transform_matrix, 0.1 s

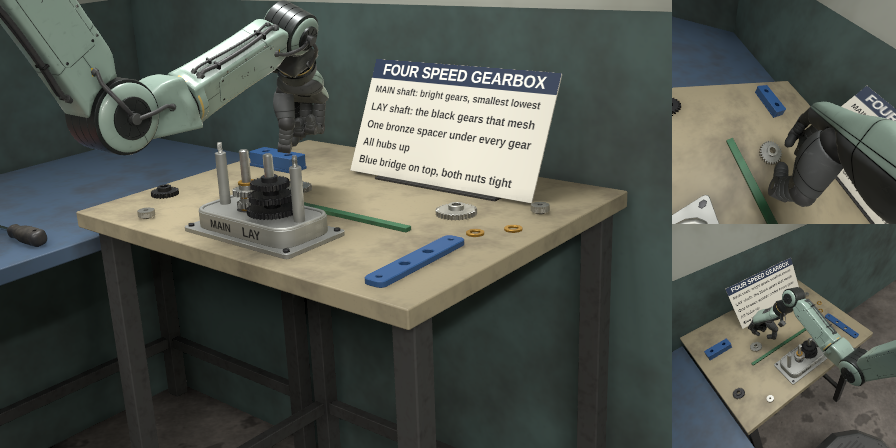R 681 94 86, -7 10 -99, 85 53 -1, 17, tips 22 31 129, 23 81 130, 8 53 89, -13 48 79. Base. Camera -426 -1104 494, 67 67 -32, 69 -72 -6
matrix: -0.520 0.851 -0.072 0.681 0.845 0.525 0.098 0.094 0.122 -0.010 -0.993 0.086; gripper: 0.017; thumb: 0.022 0.031 0.129; index: 0.023 0.081 0.130; middle: 0.008 0.053 0.089; ring: -0.013 0.048 0.079
base: 0.000 0.000 0.000

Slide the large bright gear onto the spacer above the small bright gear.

matrix: -0.516 0.854 -0.058 0.701 0.849 0.520 0.100 0.108 0.116 0.002 -0.993 0.059; ring: -0.013 0.049 0.079
